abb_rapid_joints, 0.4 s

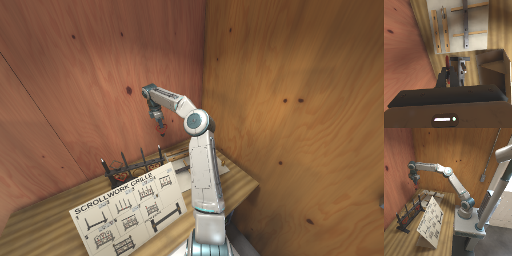R joints 38 49 65 60 -52 92 -67, 671 -135 374, 6 -15 -99, -98 17 -9, 7. Torso joints 597. Base. Camera -3 99 790, 69 -48 -54, -57 -82 0
MoveAbsJ [38.4,48.5,64.8,59.9,-52.0,91.8,-66.9], vmax, fine, tool0;
g_MoveTo 6.9;
Set_torso [597.1];
Set_base [0.0,0.0,0.0];

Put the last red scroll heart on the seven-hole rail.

MoveAbsJ [37.5,41.4,66.9,72.1,-45.1,91.4,-54.8], vmax, fine, tool0;
g_MoveTo 0.3;
